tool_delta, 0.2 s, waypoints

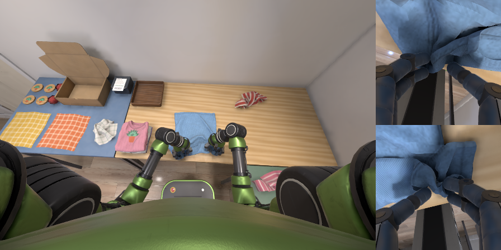R 153 820 241, 0 98 -21, 97 -5 -24, 18, tips 0 -18 143, 12 15 145, -12 19 145. L -33 820 219, 0 98 -21, 97 5 24, 23, tips 0 20 145, 12 -19 146, -12 -20 146. Base. Head 0 63. Camera 852, 0 89 45, 100 0 0

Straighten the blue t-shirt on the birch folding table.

R471491505500500500502t500499501i500501501m500500500 L477502504500500500507t500504501i500497501m500498501 B500500500
